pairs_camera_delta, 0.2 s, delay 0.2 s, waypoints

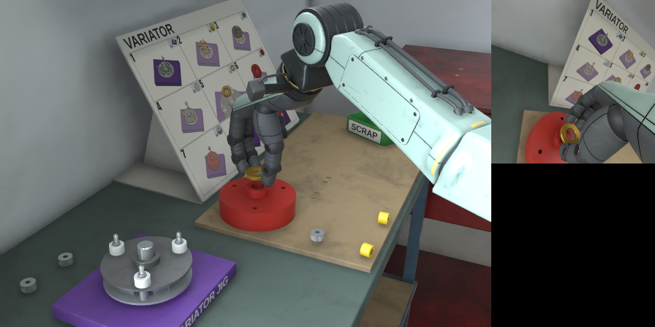R 19 8 888, 0 90 43, -52 -37 77, 33, tips 19 31 149, 31 82 150, 8 82 150, -13 52 67. Camera 1278, 0 -90 -43

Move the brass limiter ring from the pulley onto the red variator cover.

position x=+1 y=+4 z=+2 rotation rx=+0.1 ry=+0.0 rz=-0.1 grip=-14 thumb thumb_x=+1 thumb_y=+8 thumb_z=-2 index index_x=-1 index_y=-4 index_z=-1 middle middle_x=+0 middle_y=-4 middle_z=-1 ring ring_x=+0 ring_y=+0 ring_z=+0
